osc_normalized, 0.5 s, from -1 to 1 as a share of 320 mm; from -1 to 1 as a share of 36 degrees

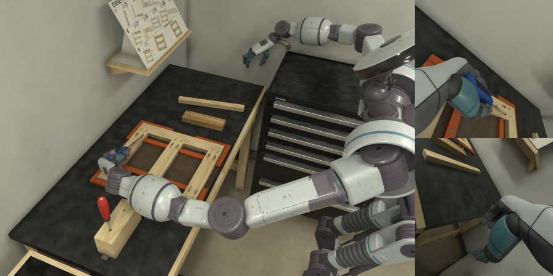R 709 -734 84, 22 -13 -97, 76 64 9, 65, tips 21 15 153, 30 100 155, 6 100 155. L 1017 197 71, 6 -97 -25, -90 -16 40, 35, tips 21 -30 153, 29 -86 155, 7 -85 153. Base. Camera 284 1099 1154, 27 -70 -66, -92 -38 3

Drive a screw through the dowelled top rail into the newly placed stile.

[0.000, 0.000, 0.000, 0.000, 0.000, 0.000, -0.09, 0.000, 0.000, 0.000, 0.000, 0.000, 0.000, 0.000, 0.000, 0.000, -0.001, -0.008, -0.005, 0.000, 0.000, 0.000, 0.66, 0.000, 0.000, 0.000, 0.000, 0.000, 0.000, 0.000, 0.000, 0.000, 0.000, 0.000, 0.000]
